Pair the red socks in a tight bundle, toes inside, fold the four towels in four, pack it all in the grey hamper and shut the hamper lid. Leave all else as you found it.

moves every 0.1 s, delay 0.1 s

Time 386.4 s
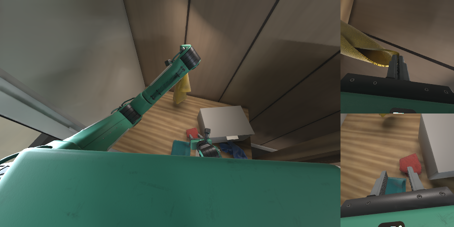C558 R538672320488571570599506511045e577642195 L516600411494552585495414551002e450614320 E503558

L495529491499501499500e489514490
L493527490499500499500e489514490
L492524487499500499500
L491521485499501499500
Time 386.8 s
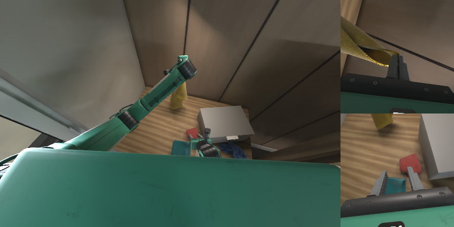C558 R538671320488571570599506511045e577642195 L514611408495553585495415553002e446620316 E503558

L489520481499501499500
L487520478499500499500
L486519476499500499500e482515483
L486518476499501499500e481514484
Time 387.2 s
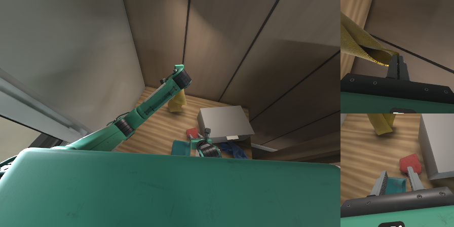C558 R538671320488571570599506511045e577642195 L510620400496555584494416554002e441627309 E503558

L486518477499501499500e482514483
L487519477499500499500e484513482
L487517478499500499500e484511483
L488517479
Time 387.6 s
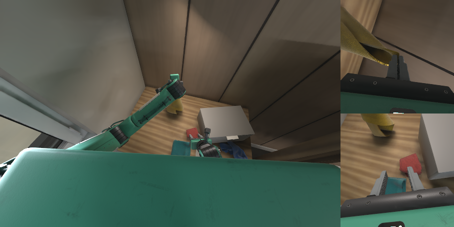C558 R538672320488571570599506511045e577643195 L504628391498556583493417556002e433633302 E503558

L488516480499501499500
L488516479
L487516479499500499500
L488515479499500499500e484507484
